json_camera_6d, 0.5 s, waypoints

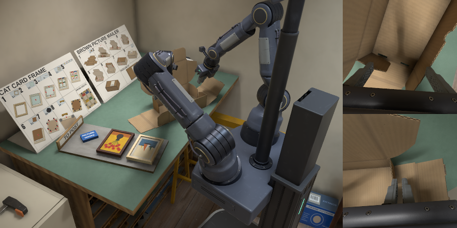R 151 -172 1633, -26 53 81, 81 -34 48, 9. L -28 -62 1523, 1 81 58, 80 34 -49, 110. Base. Camera 1803, 0 -81 -58
{"right": {"position": [0.151, -0.172, 1.633], "rotation": [-0.523, -0.782, 0.339, 0.811, -0.335, 0.480], "gripper": 0.009}, "left": {"position": [-0.028, -0.062, 1.523], "rotation": [0.594, -0.471, 0.652, 0.804, 0.340, -0.488], "gripper": 0.110}, "base": [0.000, 0.000, 0.000]}

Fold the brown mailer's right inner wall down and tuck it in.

{"right": {"position": [0.248, -0.219, 1.682], "rotation": [-0.530, -0.770, 0.357, 0.796, -0.306, 0.523], "gripper": 0.000}, "left": {"position": [-0.028, -0.054, 1.529], "rotation": [0.593, -0.474, 0.651, 0.805, 0.341, -0.486], "gripper": 0.110}, "base": [0.000, 0.000, 0.000]}
